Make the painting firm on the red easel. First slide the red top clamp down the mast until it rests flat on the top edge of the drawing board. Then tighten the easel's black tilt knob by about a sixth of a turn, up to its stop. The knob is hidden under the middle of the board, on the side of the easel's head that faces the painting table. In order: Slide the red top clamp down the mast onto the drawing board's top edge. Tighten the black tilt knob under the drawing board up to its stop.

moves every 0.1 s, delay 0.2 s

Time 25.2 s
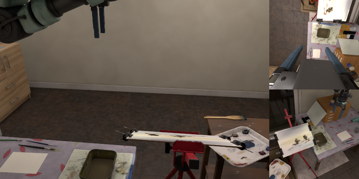C526 R464552479500600500488500401080e485502408

hold
R500503500
R500510500e500509500
R500517500e500517500
R500519500e500520500
R500515500e500517500
R500508500e499509500
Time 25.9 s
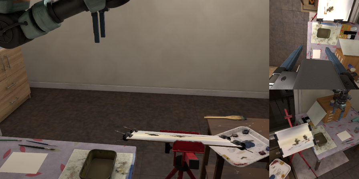C526 R464557479500600500488500401080e485506408

hold
hold
hold
hold
R505503493499500498460
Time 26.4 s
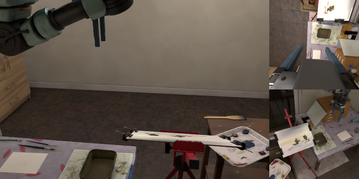C526 R464560479500600500488500401080e485510408

R510505484499500496460
R517509472498499494460
R525513462497499492460
R529515457497499490460
R529515455496499490470
R530515454496499489500
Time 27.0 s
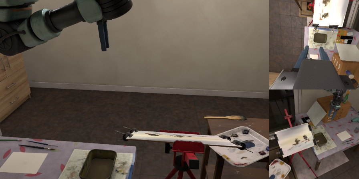C526 R471564468509600497489498401030e484512397

R530516454496499489500e483508457
R530515454495499489500e480507457
R530515454495499489500e477509460
R530515454496499489500e473512460
R530514454496499489500e469511460
